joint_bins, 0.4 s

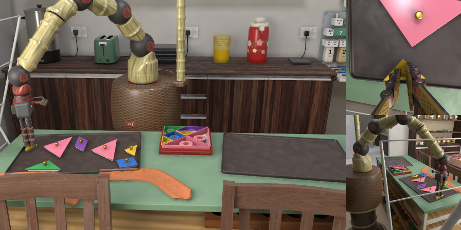R joints 20 39 21 78 0 42 36, 656 -232 36, -1 0 -100, 83 55 0, 11. Torso joints 215. Base. Camera 1719 811 675, -87 -33 -36, -36 93 0

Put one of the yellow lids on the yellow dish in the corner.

126 115 126 135 128 136 130 0 128 128 128 128
